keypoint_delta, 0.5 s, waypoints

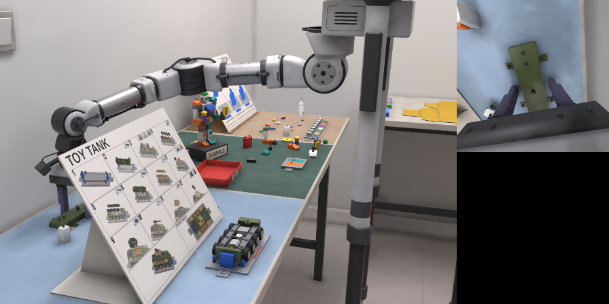R -367 507 1201, 0 100 0, -93 0 37, 61. Base. Camera 520, 0 28 96, 100 -1 0

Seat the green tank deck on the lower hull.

R500496500475500510524500490
